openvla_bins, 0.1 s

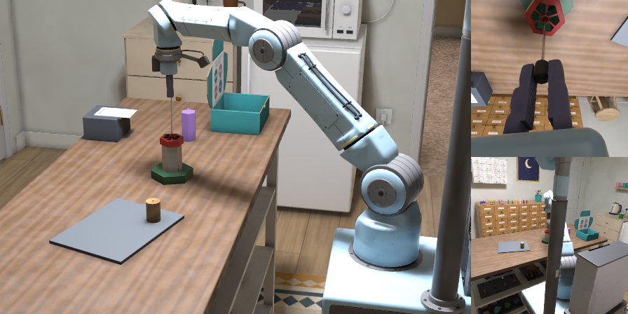R -170 -169 1999, 1 93 38, 5 38 -92, 13. Base. Camera 1700, 1 -93 -38

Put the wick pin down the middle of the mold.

128 137 132 128 128 128 1 128 128 128
